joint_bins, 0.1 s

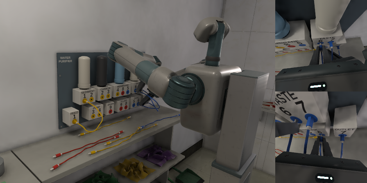R joints 99 58 -117 123 -132 41 -87, 630 -220 108, 56 35 -75, 3 -91 -41, 13. L joints 107 -4 -102 94 -108 76 -76, 630 -177 220, 54 -9 -84, -1 -99 10, 14. Torso joints 726. Camera -341 969 590, 63 -74 -25, -75 -66 6

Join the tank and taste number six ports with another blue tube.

127 128 129 128 126 129 129 0 128 128 128 127 128 128 127 1 128
